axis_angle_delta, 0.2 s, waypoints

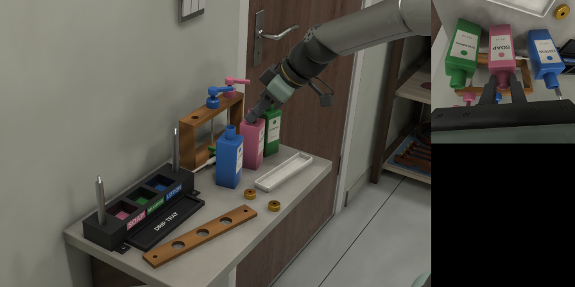R 551 -106 128, 57 15 -81, -25 97 0, 21. Camera -46 937 742, 48 -72 -50, -83 -56 2

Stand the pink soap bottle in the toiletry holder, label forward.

position: -0.1 0.0 1.2; rotation: 0.16 -0.98 -0.10 0.1; gripper: 1.5
